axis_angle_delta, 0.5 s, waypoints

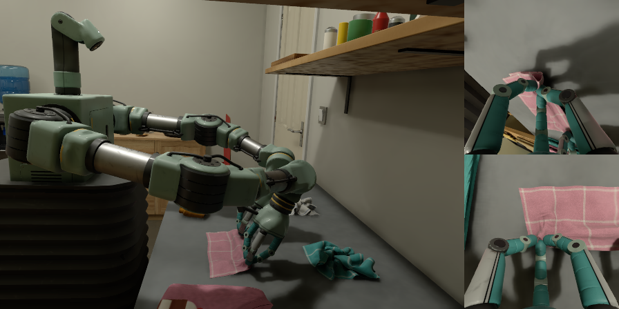R 518 -174 25, -42 0 -91, 45 87 -21, 5, tips 0 -17 144, 11 5 145, -1 -2 144. L 520 -7 24, -42 0 -91, 91 3 -42, 6, tips 0 -2 144, 14 -8 144, -13 -8 145. Base. Camera 386 -898 443, 10 98 -20, 100 -9 4

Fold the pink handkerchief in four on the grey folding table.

right position: 0.9 0.0 -0.1; rotation: -0.03 -0.99 -0.15 1.7; gripper: 0.2; thumb: 0.0 0.6 -0.3; index: -1.4 -0.7 -0.8; middle: 1.3 -0.5 -0.8
left position: 0.8 0.0 -0.1; rotation: 0.04 -1.00 0.01 2.0; gripper: 0.0; thumb: 0.0 -1.1 -0.7; index: -1.4 0.8 -0.8; middle: 1.7 1.0 -1.0
base: 0.0 0.0 0.0
